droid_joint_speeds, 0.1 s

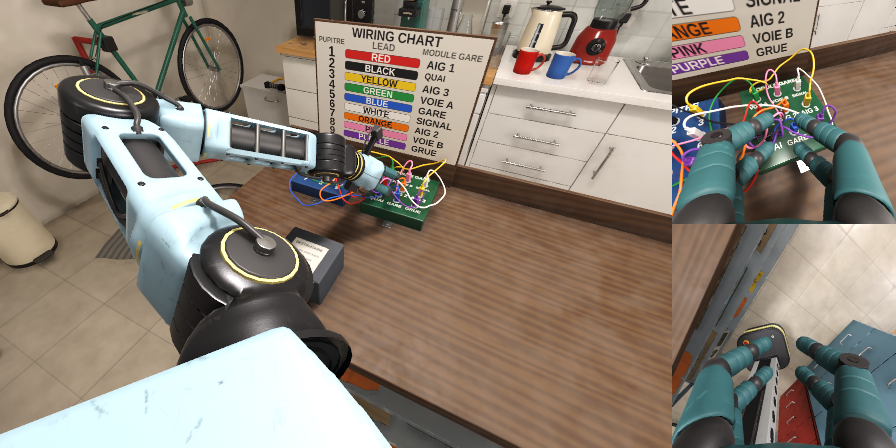R joints 117 72 -101 119 -76 99 -29, 396 -285 195, 0 0 -100, -23 -97 0, 25, tips 19 -20 131, 19 20 131, -19 20 131, -19 -20 131. L joints 62 118 -85 119 -136 22 -31, 427 576 116, 76 27 -60, 33 -94 0, 20, tips 18 18 131, 19 -18 131, -19 -19 131, -19 19 131. Torso joints 679. Base. Head 66 44. Camera 85 76 533, 29 66 -69, 92 -40 0

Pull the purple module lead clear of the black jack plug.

[0.00, -0.01, 0.00, -0.01, 0.00, 0.00, 0.00, 0.78, 0.000, 0.000, 0.000, 0.000, 0.000, 0.000, 0.000, 0.000, 0.000, 0.000, 0.000, 0.000, -0.32, -0.24, 0.26, -0.52, 0.44, -0.25, -0.37, 0.86, 0.000, -0.031, 0.000, 0.000, 0.031, 0.000, 0.000, 0.045, -0.001, 0.000, -0.039, 0.000, 0.000, 0.000, 0.000, 0.00, 0.00, 0.00]
